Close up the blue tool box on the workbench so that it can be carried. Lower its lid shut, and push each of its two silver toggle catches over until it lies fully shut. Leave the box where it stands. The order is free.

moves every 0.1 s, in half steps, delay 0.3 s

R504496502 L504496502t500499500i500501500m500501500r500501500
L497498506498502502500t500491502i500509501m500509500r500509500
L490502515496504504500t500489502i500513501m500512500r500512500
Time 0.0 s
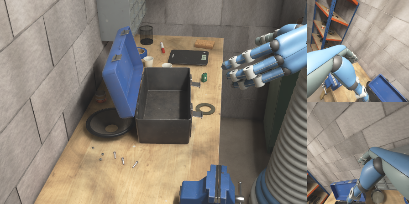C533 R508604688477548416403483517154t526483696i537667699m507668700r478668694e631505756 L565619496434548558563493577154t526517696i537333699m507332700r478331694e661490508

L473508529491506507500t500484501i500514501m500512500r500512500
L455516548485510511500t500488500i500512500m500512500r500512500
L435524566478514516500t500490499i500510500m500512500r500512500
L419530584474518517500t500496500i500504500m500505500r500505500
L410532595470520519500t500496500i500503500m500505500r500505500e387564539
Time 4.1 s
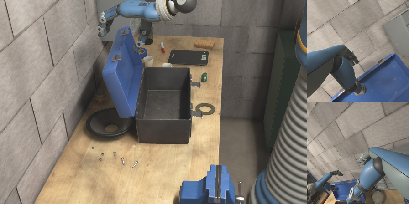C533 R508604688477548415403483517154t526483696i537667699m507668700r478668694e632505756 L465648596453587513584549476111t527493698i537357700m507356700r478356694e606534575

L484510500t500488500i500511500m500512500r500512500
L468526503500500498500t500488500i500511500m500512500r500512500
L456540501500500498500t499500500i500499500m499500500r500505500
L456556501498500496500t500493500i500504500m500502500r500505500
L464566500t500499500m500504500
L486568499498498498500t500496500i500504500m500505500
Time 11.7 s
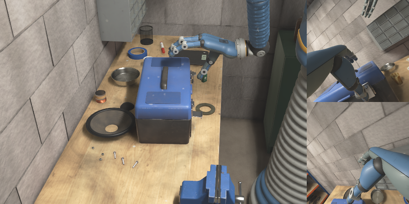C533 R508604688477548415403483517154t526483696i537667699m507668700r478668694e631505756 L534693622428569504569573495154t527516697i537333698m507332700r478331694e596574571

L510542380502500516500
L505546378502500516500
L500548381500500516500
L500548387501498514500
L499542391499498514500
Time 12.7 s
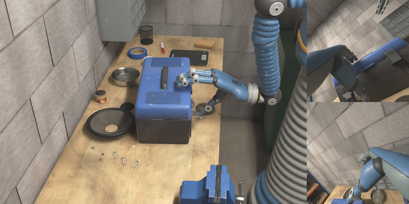C533 R508604688477548415403483517154t526483696i537667699m507668700r478668694e631505756 L536709577415552506551586496154t527518696i537333698m507332700r478331694e598602551

L504472460499498492500
L506458479499498488500
L507448489498498484500
L501442494498498482500
L492438497498500482500
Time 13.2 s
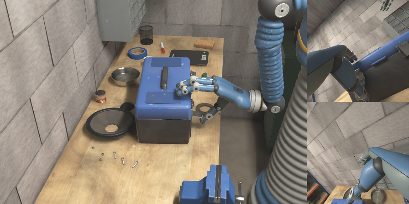C533 R508604688477548415403483517154t526483696i537667699m507668700r478668694e631505756 L535707565416555506554584496154t527518696i537333698m507332700r478331694e598596544

L482440498498500482500t499498501
L474448499500500484500t499497501
L470456499499500488500t499496501
L470466501499500492500t499495501
L472472501t499496501
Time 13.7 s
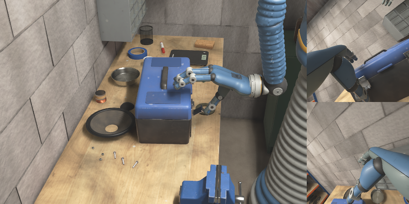C533 R508604688477548415403483517154t526483696i537667699m507668700r478668694e631505756 L534696565425566505566575496154t527521695i537333698m507332700r478331694e597575543

L478480502500500498500
L484486498500500498500
L492490499
Lt500501500
Lt500502500
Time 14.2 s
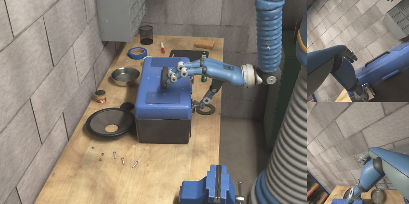C533 R508604688477548415403483517154t526483696i537667699m507668700r478668694e631505756 L528692565428569505569572495154t526516696i537333698m507332700r478331694e597565543

hold
hold
hold
hold
L511496491500500498500
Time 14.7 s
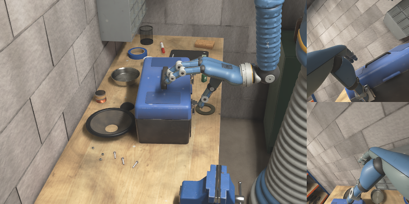C533 R508604688477548415403483517154t526483696i537667699m507668700r478668694e631505756 L528691565428570505570572495154t526518696i537333698m507332700r478331694e597565544

L522492482501500494500
L532486467499500490500
L539476454500500484500
L542466444498500480500
L540456440500500478500
L533446437498500480500
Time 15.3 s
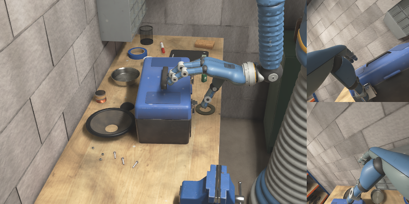C533 R508604688477548415403483517154t526483696i537667699m507668700r478668694e631505756 L531690562431572504572569495154t526518696i537333698m507332700r478331694e598562542

L526442442500500480500
L517448451498500484500
L510458463499498488500
L506474479
hold
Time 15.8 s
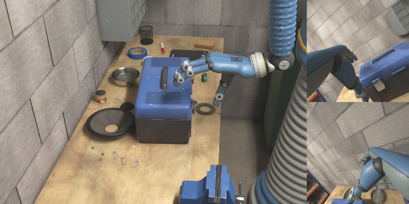C533 R508604688477548415403483517154t526483696i537667699m507668700r478668694e631505756 L539681550443582504582557494154t526518696i537333698m507332700r478331694e605540535

hold
hold
hold
hold
hold
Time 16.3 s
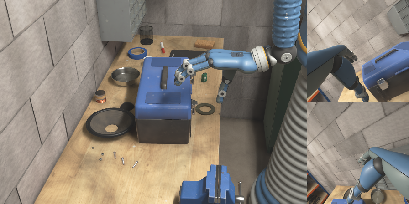C533 R508604688477548415403483517154t526483696i537667699m507668700r478668694e631505756 L539678547446584503584554495154t526518696i537333698m507332700r478331694e607535535

hold
L502500498
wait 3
L502496498
hold
hold
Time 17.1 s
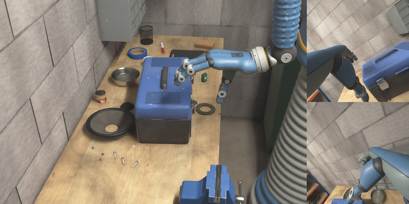C533 R508604688477548415403483517154t526483696i537667699m507668700r478668694e631505756 L539678547446584503584555495154t526518696i537333698m507332700r478331694e607535535

hold
hold
hold
hold
hold
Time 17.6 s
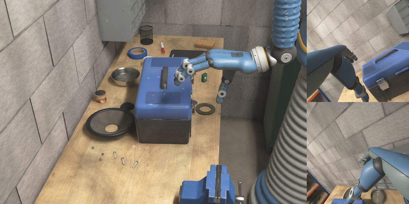C533 R508604688477548415403483517154t526483696i537667699m507668700r478668694e631505756 L539678547446584503584555495154t526518696i537333698m507332700r478331694e607535535

hold
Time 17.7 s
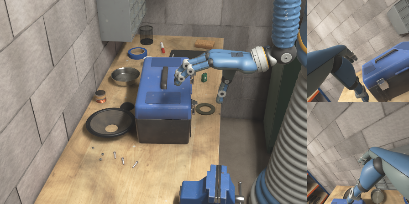C533 R508604688477548415403483517154t526483696i537667699m507668700r478668694e631505756 L539678547446584503584555495154t526518696i537333698m507332700r478331694e607535535

hold
hold
hold
hold
hold
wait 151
done
